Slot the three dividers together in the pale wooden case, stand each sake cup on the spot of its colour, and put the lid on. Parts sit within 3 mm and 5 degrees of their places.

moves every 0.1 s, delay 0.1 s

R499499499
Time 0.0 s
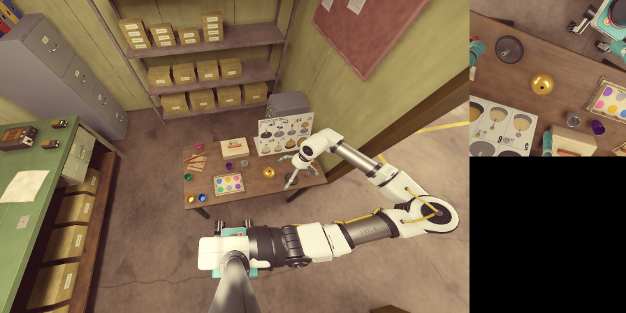C562 R581707330500600500400500497175t500404700i583548700m417548700e639623264

B500504500
B499513500
B498526500
B498539500
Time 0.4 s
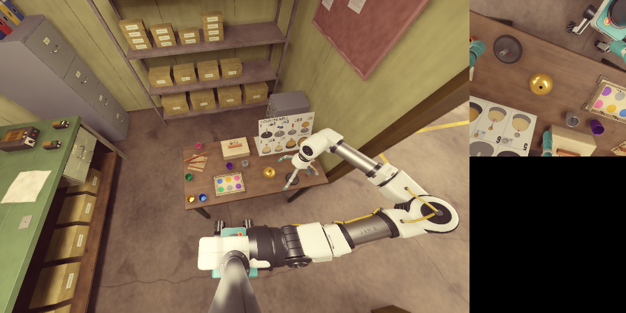C562 R579708330499600500400499497175t500404700i583548700m417548700e636623264

B497550500
B497558499
B496562499
B496562500
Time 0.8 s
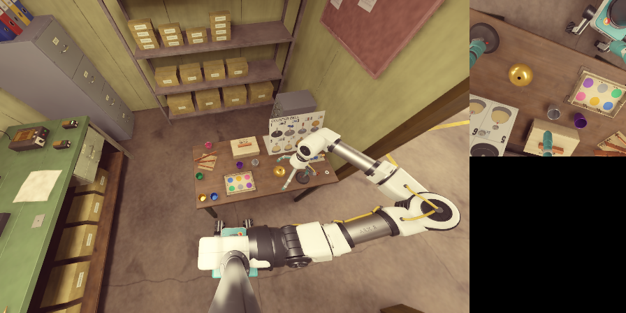C562 R577707330500600500400500497175t500404700i583548700m417548700e637621266

B496560500
B497556500
R504500500 B497549500
B498540500
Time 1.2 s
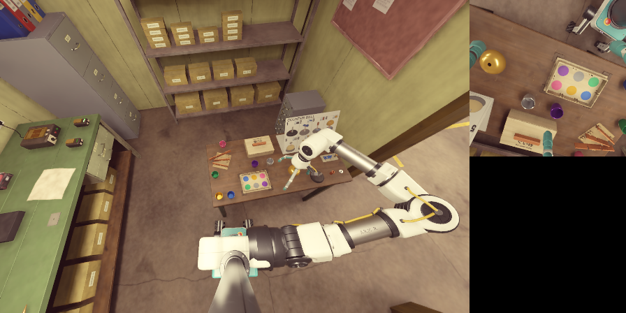C562 R581707330500600500400500497175t500404700i583548700m417548700e643623265

B498530500
B499518500
hold
hold
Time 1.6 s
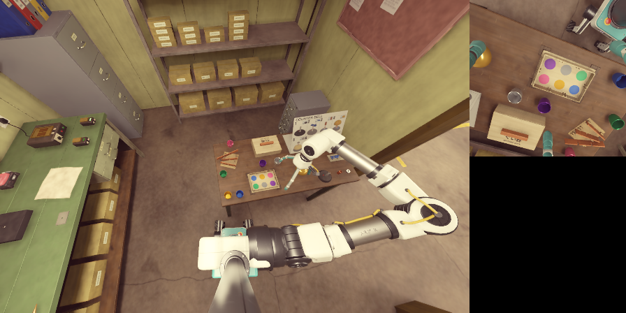C562 R584707331500600500400500497175t500404700i583548700m417548700e644625264

hold
hold
hold
hold
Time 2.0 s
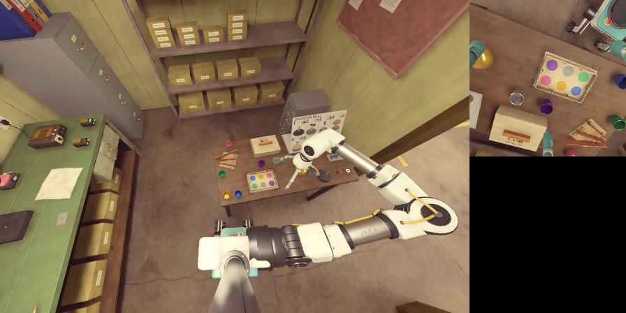C562 R581707330499600500400499497175t500404700i583548700m417548700e639624264

hold
hold
hold
hold
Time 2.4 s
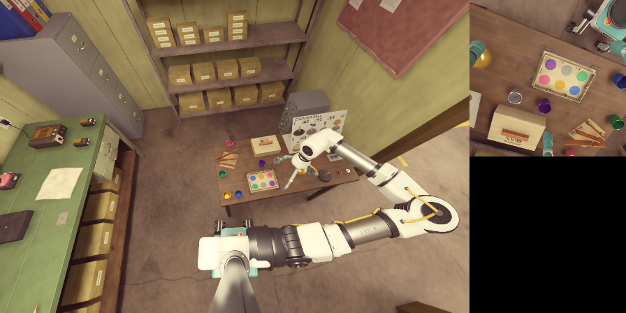C562 R581707330500600500400500497175t500404700i583548700m417548700e639623264

R505507497t500501500i499499500m501499500
R512515496500499500500t500507500i494497500m506497500
R522528493500496500500t500512500i490494500m510494500
R531536492500492500500t500511500i490495500m510495500
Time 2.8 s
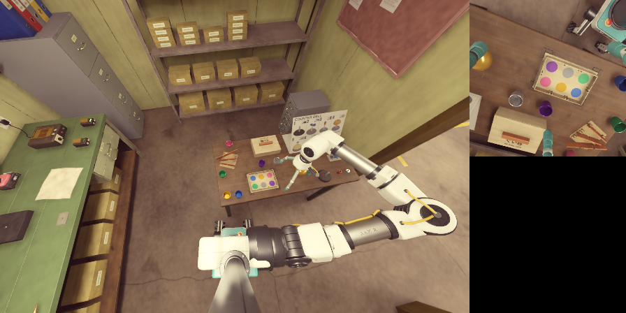C562 R585712329500600500400500496164t500412700i577544700m423544700e642629262

R533539491500489500500t500511500i491495500m509495500
R530538492500486499500t500511500i491495500m509495500e514603477
R527538493500484499500t500511500i491494500m509494500e504611480
R528543494500481499500t500511500i491494500m509494500e495603478
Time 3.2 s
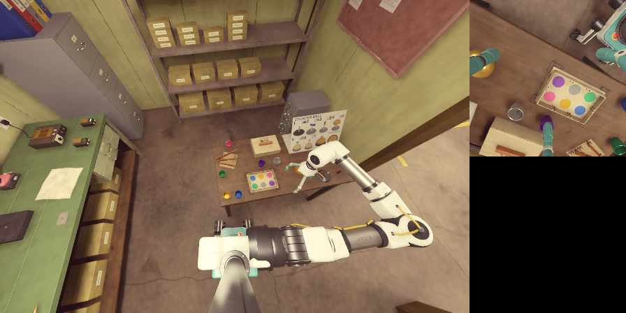C562 R596726327499600500402499480135t500427700i564537700m436537700e646661254

R526544495500481499500t500511500i491494500m509494500e490580477
R512535501500483499500t500511500i490495500m510495500e494540488
R494523508500486498500t500511500i490495500m510495500e499504507
R481515515500487498500t500511500i490495500m510495500e502485520
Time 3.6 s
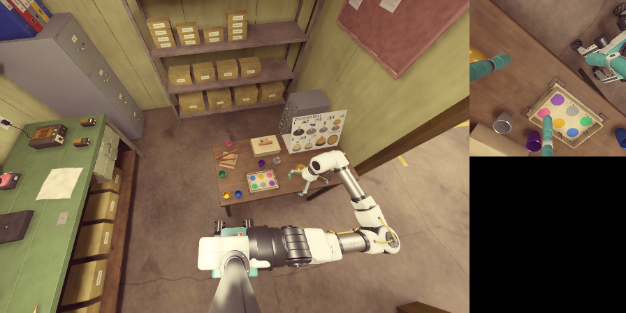C562 R601739327499600499408499460106t500441700i552530700m448530700e644678251

R476511518501488499500t500511500i490494500m510494500e498495525
R471507520501487500500t500512500i490494500m510494500e491522528
R466505521501486501500t500512500i490494500m510494500e483541533
R460503524500484500500t500512500i490494500m510494500e479541540
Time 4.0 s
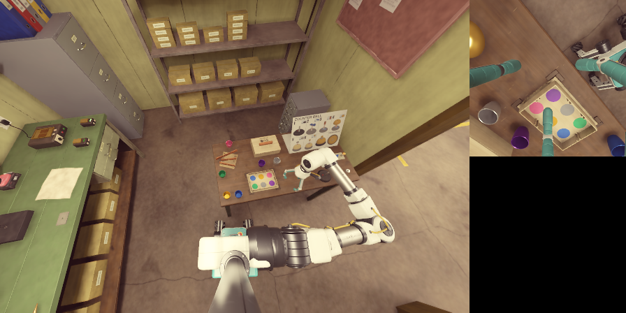C562 R592742334500600500416500446076t500457700i539523700m461523700e641683262

R452502528500481500500t500512500i489494500m510494500e477530548
R446502531500479500500t500512500i489494500m511494500e476516554
R443502533501478500500t500513500i489494500m511494500e476505556
R443502533501477500500t500513500i489494500m511494500e475498555
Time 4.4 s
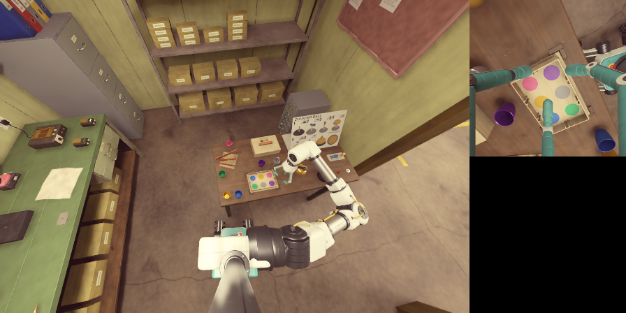C562 R578744342500600499428499430049t500471700i527516700m472516700e635692275

R444503533501477500500t500506500i489494500m511494500e473495553
R444503533501477500500t500505500i495497500m505497500e470493551
R444503533501477500500t500502499i498499499m502499499e466496549
R443503534501477500500t500509498i493495497m507495497e462500546
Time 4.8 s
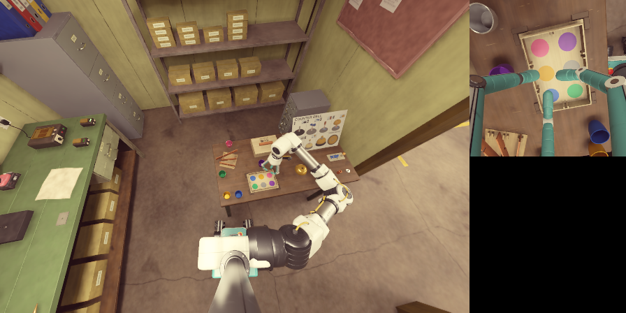C562 R559745354500600500450500413025t500481700i517510700m483510700e625691295

R443503533500477501500t500501500i498499500m502499500e461496544
R443503533500477501500i500500501e459494542
R444503533501477500500
R444503533501477500500
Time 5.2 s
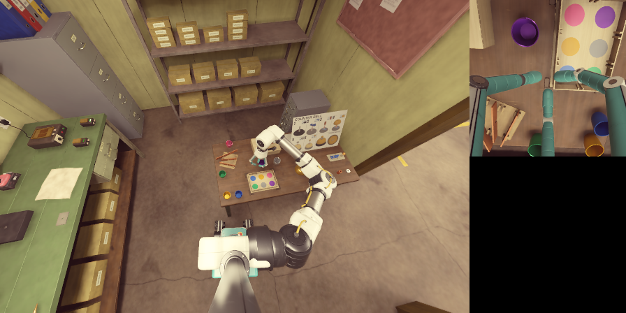C562 R537747368500600499479499402021t500483700i515509699m486509699e607689315

R444503533501477500500
R444503533501477500500
R443503533501477501500
R443503533501477501500
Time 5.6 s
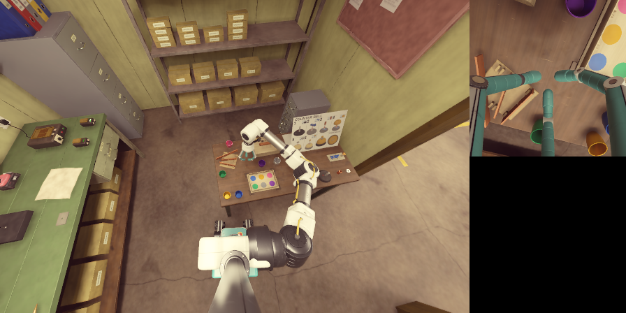C562 R519748379500600499507499400021t500483700i515509700m485509700e588688326

R444505533501477500500
R444507533501478500500
R445513532501480500500
R450521529501484501500
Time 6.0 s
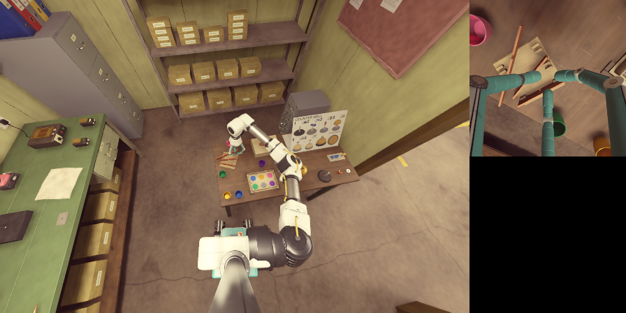C562 R500751391500600499533499406021t500483700i515509700m485509700e567685334

R459532524502489500500
R470538517502493500500
R483537509
R492528504
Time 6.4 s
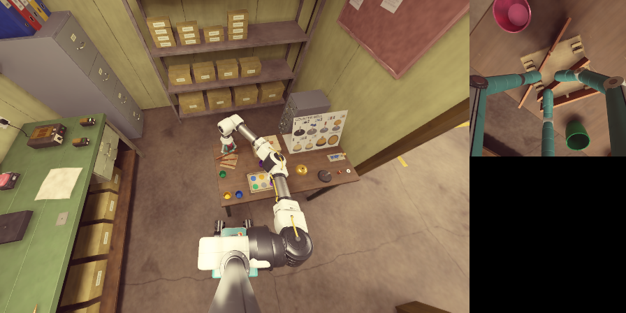C562 R489761398501600499543499410021t500483700i515509700m485509700e553685335

R498515500501500501500
hold
hold
R499499499
